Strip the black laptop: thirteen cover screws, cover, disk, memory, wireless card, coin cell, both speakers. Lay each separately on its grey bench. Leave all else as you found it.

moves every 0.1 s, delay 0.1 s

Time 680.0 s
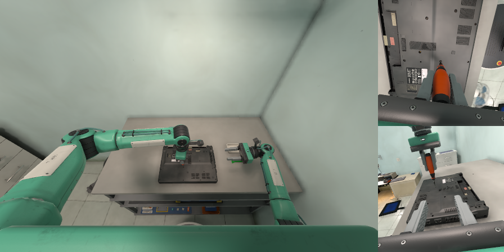C546 R555657349401512499499500600050e594647257 L492656338500600500490500400026e402592318 E500546

L499491499
L500492499
L500495499
hold
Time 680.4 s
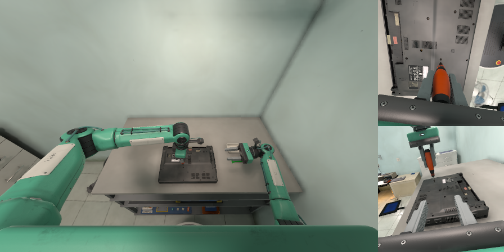C546 R555657349401512499499500600050e594647257 L492653338500600500490500400026e401591319 E500546

L499499499
hold
L499500499
L499505499
L499510499
L500511499
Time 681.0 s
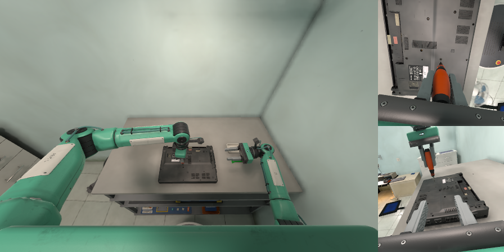C546 R555657349401512499499499600050e594647257 L492654338500600500490500400026e401592318 E500546

L500509499
L500506499
L499503499
L499501499
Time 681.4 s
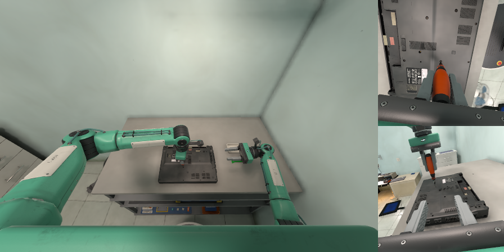C546 R555657349401512499499500600050e594647257 L492658338500600500490500400026e402594318 E500546

L499499499
L499495499e500495502
L499491499
L500490499
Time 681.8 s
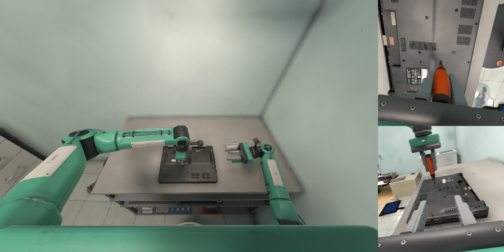C546 R555657349401512499499500600050e594647257 L492657338500600500490500400026e402592318 E500546

L500490499
L500490499
L499492499
L499495499
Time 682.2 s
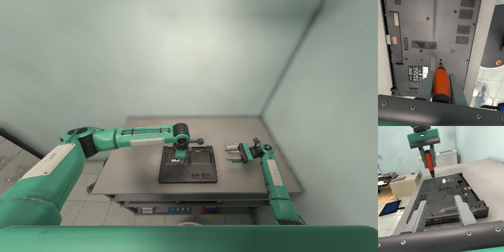C546 R555657349401512499499500600050e594647257 L492654338500600500490500400026e401591319 E500546

hold
hold
hold
L500505499500513500500
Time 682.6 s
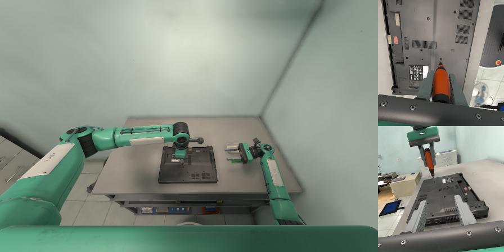C546 R555657349401512499499500600050e594647257 L492653338500600500490500400026e401591319 E500546

L500511499500525500500
L500512499500529500500e501496503
L499510499500527499500e501495503
L499508499500517499500
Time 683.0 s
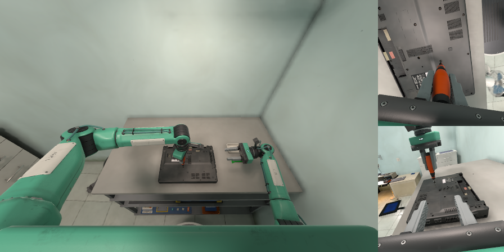C546 R555656349401512499499500600050e594647257 L492658338500600500453500412026e402589319 E500546

L499506499501511500500
L500504499501526500500
L499504499500547500500e502489505
L499504499500558500500e502486506
